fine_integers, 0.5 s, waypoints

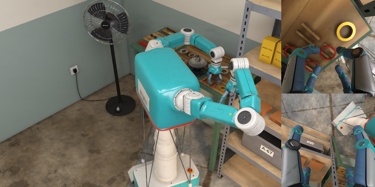R 254 -299 260, 0 0 -100, 0 100 0, 126, tips 0 -73 123, 72 0 123, 0 72 123, -72 0 123. L 404 124 44, 0 0 -100, 37 -93 0, 51, tips 0 32 123, 32 0 123, 0 -32 123, -32 0 123. Base. Camera -471 -1231 1263, 20 74 -64, 95 -31 -7
25407,-29856,26029,-8,-31390,-28,12610,0,-7258,12321,7243,0,12326,0,7238,12328,-7242,0,12326,40447,12430,4415,30837,5957,20,5057,0,3184,12292,3193,0,12322,0,-3213,12317,-3195,0,12293,0,0,0

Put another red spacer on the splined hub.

25402,-29851,26029,-7,-31402,-26,12610,0,-7253,12323,7235,0,12329,0,7235,12329,-7235,0,12329,40456,12480,1650,30836,5943,22,5097,0,3236,12297,3172,0,12250,0,-3231,12275,-3213,0,12250,-19,0,0
